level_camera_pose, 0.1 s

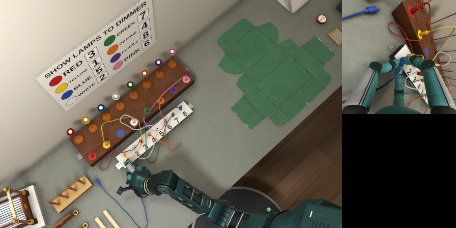R -165 1387 213, -50 64 58, 44 -38 81, 4, tips 0 -6 151, 16 9 151, -5 3 151. Base. Camera 2211, 0 96 30, 100 0 0
R459847303450564558544462581004t500500500i500500500m500500500 B500500500

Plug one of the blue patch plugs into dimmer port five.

R459842304450565557544462581017t500520487i473484482m525485479
